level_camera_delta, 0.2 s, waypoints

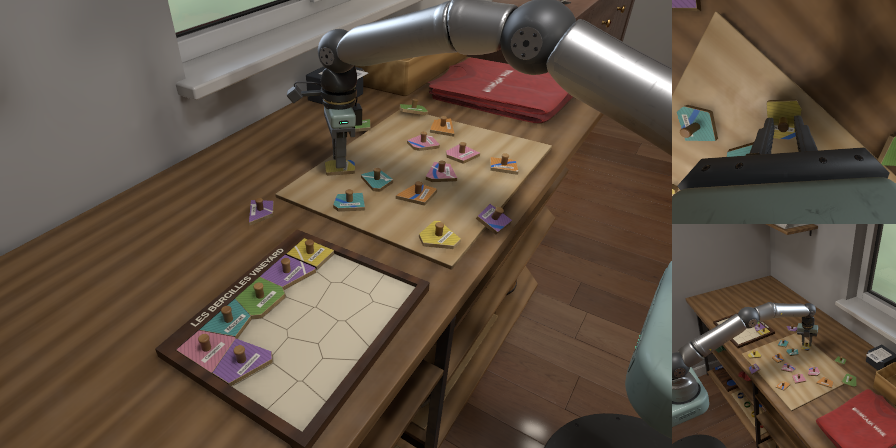R -16 519 932, -3 100 0, -16 0 99, 29. Camera 555, -3 60 80, 100 4 0

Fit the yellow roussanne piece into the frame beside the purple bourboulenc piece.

R500500500500500500471
